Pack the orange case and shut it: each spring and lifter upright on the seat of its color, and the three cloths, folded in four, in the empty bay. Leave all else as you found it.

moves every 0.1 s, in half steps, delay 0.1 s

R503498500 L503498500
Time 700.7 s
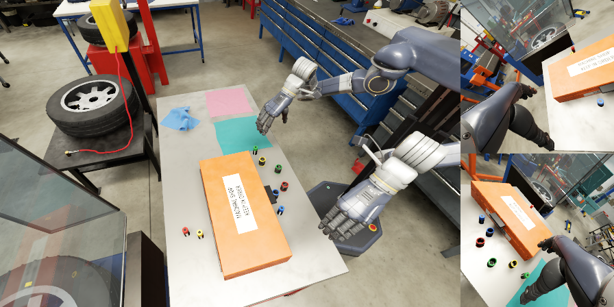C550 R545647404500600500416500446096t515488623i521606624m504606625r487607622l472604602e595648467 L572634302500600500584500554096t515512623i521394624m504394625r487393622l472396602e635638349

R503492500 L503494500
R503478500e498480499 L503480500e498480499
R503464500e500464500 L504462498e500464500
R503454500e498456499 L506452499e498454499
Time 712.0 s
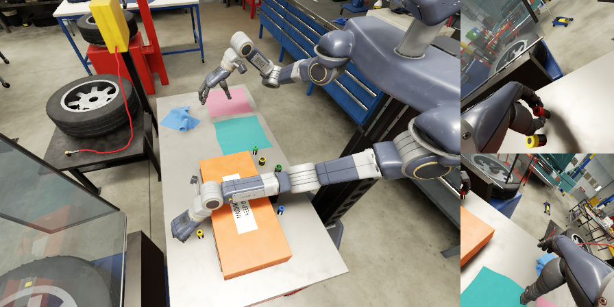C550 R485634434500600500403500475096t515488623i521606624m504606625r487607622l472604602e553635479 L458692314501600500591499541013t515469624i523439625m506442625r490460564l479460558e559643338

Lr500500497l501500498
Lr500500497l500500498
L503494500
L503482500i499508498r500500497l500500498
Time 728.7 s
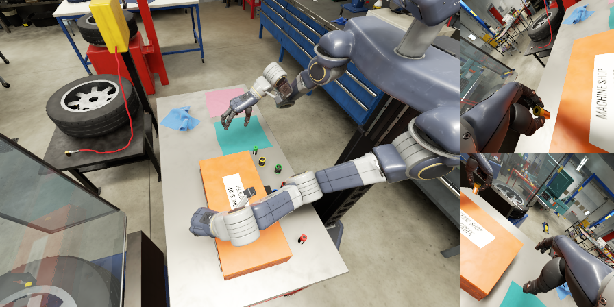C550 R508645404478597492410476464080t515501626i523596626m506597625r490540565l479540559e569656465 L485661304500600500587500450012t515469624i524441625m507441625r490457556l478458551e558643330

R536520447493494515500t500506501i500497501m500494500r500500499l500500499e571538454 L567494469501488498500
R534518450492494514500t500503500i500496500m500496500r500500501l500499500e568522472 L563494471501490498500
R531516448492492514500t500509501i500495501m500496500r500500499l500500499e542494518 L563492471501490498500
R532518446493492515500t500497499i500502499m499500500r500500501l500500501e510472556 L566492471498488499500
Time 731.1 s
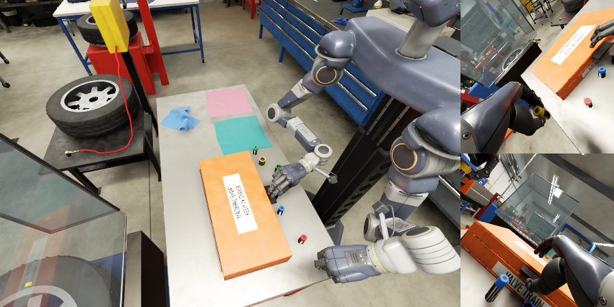C550 R543676342440571464439430463055t515512625i523582626m506581625r490540566l479539560e558662443 L566656278499600500600501498013t515469624i524441625m507442625r490457556l478458551e621668304

L506498499500498497500
hold
hold
hold
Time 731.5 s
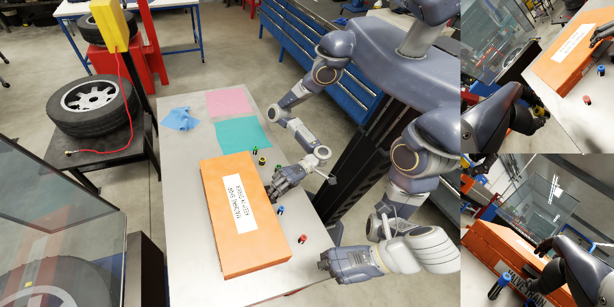C550 R543677342440571464439430463055t515512625i523582626m506581625r490540566l479539560e559662443 L567656277501600500600499499013t515469624i524441625m507442625r490457556l478458551e623668304

hold
R503496502499500502500 L502498504
hold
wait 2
R497502500
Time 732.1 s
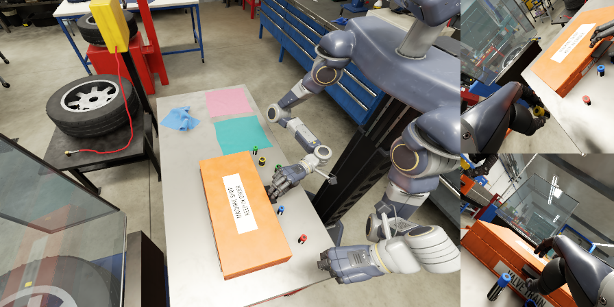C550 R543677342439571463440429463055t515512625i523582626m506581625r490540566l479539560e559662443 L567656278501600500600499499013t515469624i524441625m507442625r490457556l478458551e623668304

R491506498
R487510495
R483512492 Lt502480493i498512495m499508497
R482514491
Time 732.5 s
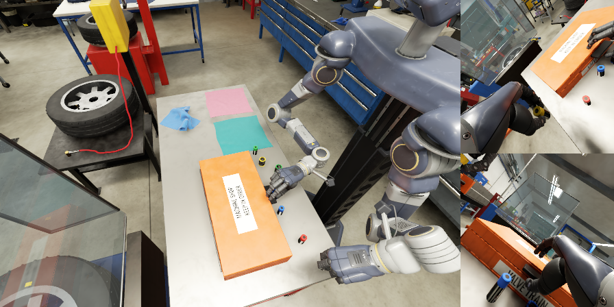C550 R541678341439571464440429463055t515512625i523582626m506581625r490540566l479539560e559662443 L567656278501600500600499499013t515469624i524441625m507442625r490457556l478458551e623668304

R482514491
R483510492
R488508493
R491506495
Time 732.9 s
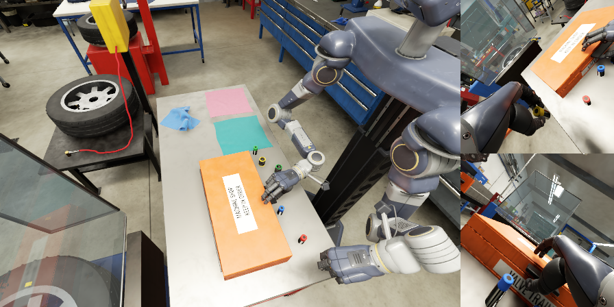C550 R536681339439571464440429463055t515512625i523582626m506581625r490540566l479539560e559663443 L567656278501600500600499499012t515469624i524442625m506442625r490457556l478458551e623668304

R494504498
hold
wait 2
R500498500
R500494500
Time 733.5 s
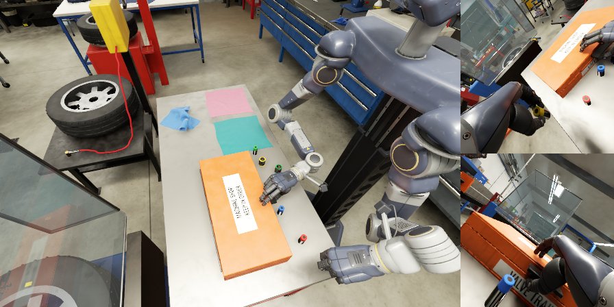C550 R535682338439571463440429463055t515512625i523582626m506581625r490540566l479539560e559663442 L567656278501600500600499499012t515469624i524442625m506442625r490457556l478458551e623668304

R500492500498500499500
R502490501
R500488503
R500486503498500499500t500502500
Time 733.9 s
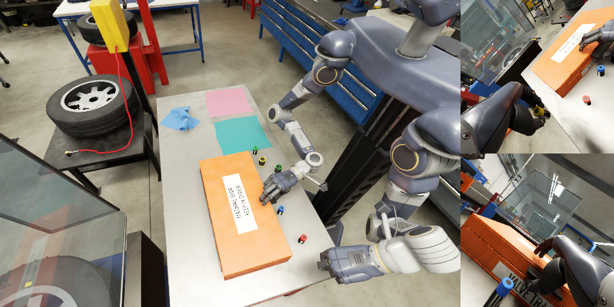C550 R535681337440571463439429464056t515511625i523582626m506581625r490540566l479539560e560663442 L567656278501600500600499499012t515469624i524442625m506442625r490457556l478458551e623668304

R499486502
R500486503t499505500
R500484503t499508500
R500482503498500499500t499510500
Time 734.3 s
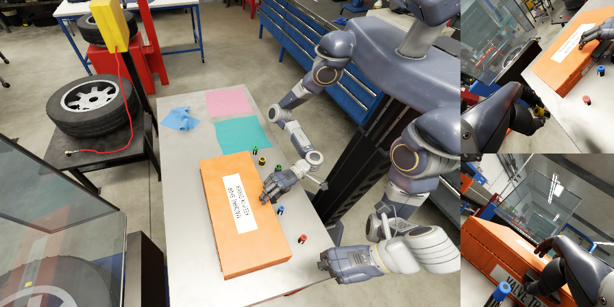C550 R535679337440571463439429464061t516505624i523582626m506581625r490540566l479539560e559663442 L567656277501600500600499499012t515469624i524442625m506442625r490457556l478458551e623668304

R502480504t499512499
R502482504500500497500t499513499
R502482504500500497500t499514499
R503482502t498513499
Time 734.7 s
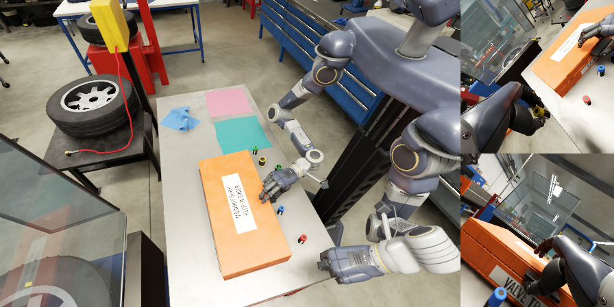C550 R534677337440570462439429465059t516508624i523582626m506581625r490540566l479539560e559663443 L567656277501600500600499499012t515469624i524442625m506442625r490457556l478458551e623668304

R503486502t499513499
hold
Rt499512499
hold
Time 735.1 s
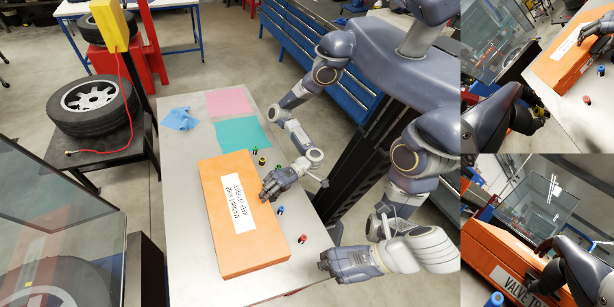C550 R534675337440570462439429465055t515512624i523582626m506581625r490540566l479539560e559663443 L567656277501600500600499499012t515469624i524442625m506442625r490457556l478458551e623668304

hold
R505498507
R508502506t500511500
R506504505502500497500
R506506505
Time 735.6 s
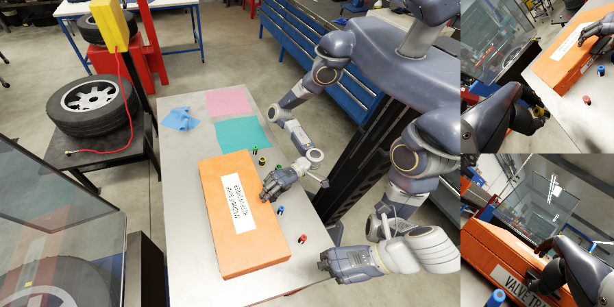C550 R535676337440570462439429465054t515513624i523582626m506581625r490540566l479539560e559663443 L567656277501600500600499499012t515469624i524442625m506442625r490457556l478458551e623668304

R505506504503500500500
R502506504t500510499
R502506504t500510499
R500506503
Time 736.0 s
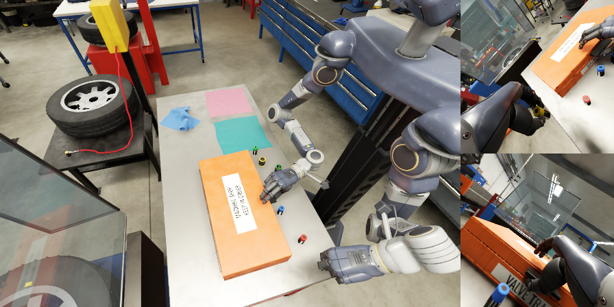C550 R535679338440571462439429464054t515512625i523582626m506581625r490540566l479539560e559663443 L567656278501600500600499499012t515469624i524442625m506442625r490457556l478458551e623668304

R500504503503500500500
R500502503
R500502503
R500502503
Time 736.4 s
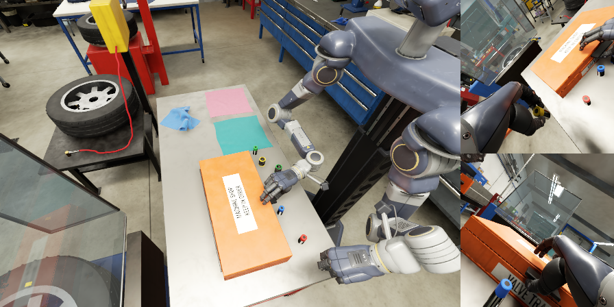C550 R536680338440571463439429464055t515512624i523582626m506581625r490540566l479539560e559663442 L567656278501600500600499499012t515469624i524442625m506442625r490457556l478458551e623668304

R500502503
R499502502
R499502502
R499502502t499508500
Rt500507500
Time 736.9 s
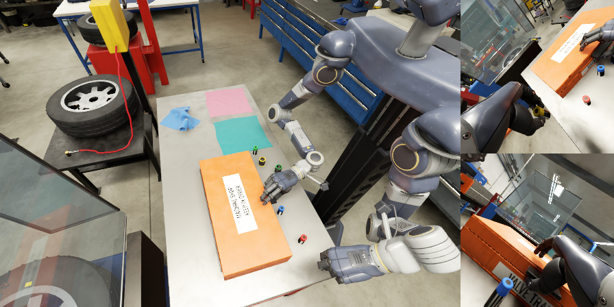C550 R536681338440571463439430464052t515515624i523582626m506581625r490540566l479539560e559663442 L567656278501600500600499499012t515469624i524442625m506442625r490457556l478458551e623668304

R498502503 Lt503481494i497513495m500508496
Rt500506500
Rt500505500
hold
Rt500504499 L508512509499502502500
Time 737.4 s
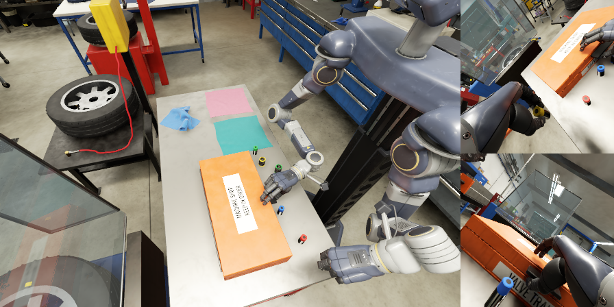C550 R536681338440571463439430464052t515515625i523582626m506581625r490540566l479539560e559663442 L567656278501600500600499499012t515470624i524442625m507442625r490457556l478458551e623668304

L515530520499506502500
Rt500503499 L525550530499508502500
L528562535499510502500
Rt499502500 L528572535500510500500
